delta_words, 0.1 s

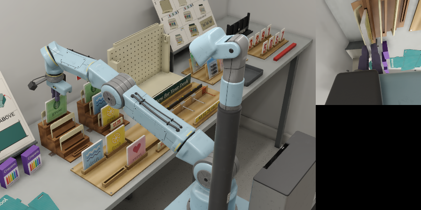R -398 944 1480, -10 99 7, 77 12 -63, 6. Base. Camera 2017, 0 55 83, 100 -1 0

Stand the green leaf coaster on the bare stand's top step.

R left 1 down 3 tipaway 0 close 6 B500500500
